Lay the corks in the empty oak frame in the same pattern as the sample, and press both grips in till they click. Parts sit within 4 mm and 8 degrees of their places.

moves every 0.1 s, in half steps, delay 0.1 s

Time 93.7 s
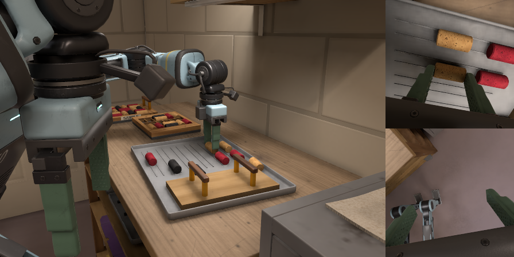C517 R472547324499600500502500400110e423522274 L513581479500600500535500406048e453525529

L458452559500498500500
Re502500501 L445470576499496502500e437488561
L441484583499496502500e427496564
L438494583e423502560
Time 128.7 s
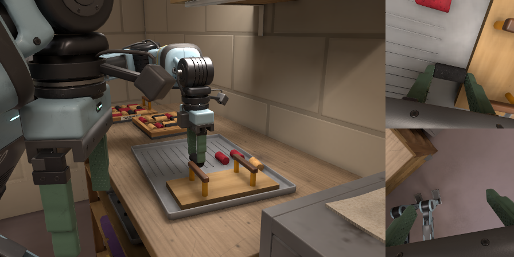C517 R472547324499600500502500400110e423522274 L500575446501600500541500409048e461519515

L472486571500466503500
L472492571502464501500
L470496570500464500500
L470498570500462500500
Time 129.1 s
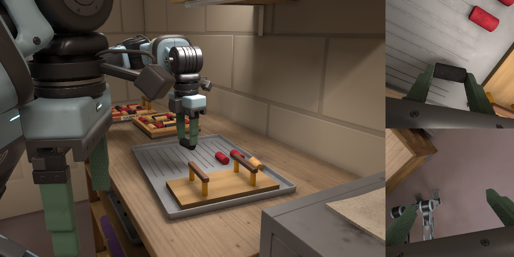C517 R472547324499600500502500400110e423522274 L494572461500600500563500422048e452518529

L472500571500464500500
L472500571502464501500e446502555
L472500571502464501500e446498548
L470500570502462501500
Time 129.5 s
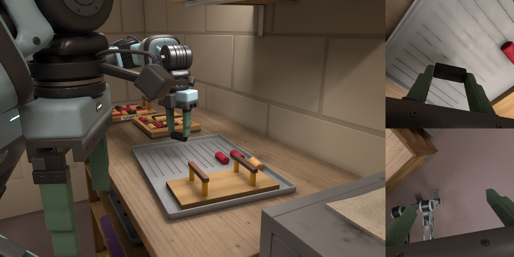C517 R472547324499600500502500400110e423522274 L488572474500600500580499439048e444519538

L470500570499464502500
L470500572500464500500
L470500572500464500500
L472500571502464501500
